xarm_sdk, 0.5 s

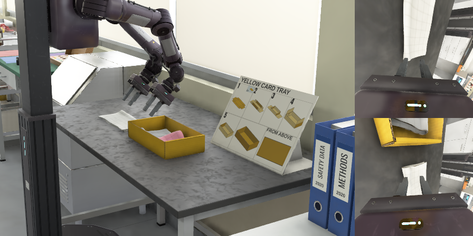R 371 -72 873, -68 1 -73, -73 1 68, 32. L 373 146 872, -68 0 -73, -73 0 68, 32. Base. Camera -740 -2163 1523, 50 82 -28, 86 -51 0
right.set_servo_cartesian([370.9, -71.8, 872.9, 136.9, 0.0, -90.6])
right.set_gripper_position(244)
left.set_servo_cartesian([372.8, 145.9, 872.0, 137.0, -0.1, -90.2])
left.set_gripper_position(244)
base.move(0.0, 0.0, 0.0)

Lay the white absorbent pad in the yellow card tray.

right.set_servo_cartesian([372.4, -71.7, 874.0, 136.8, -0.1, -90.6])
left.set_servo_cartesian([373.5, 145.7, 874.3, 136.9, -0.1, -90.2])
base.move(-0.1, -0.2, 0.0)
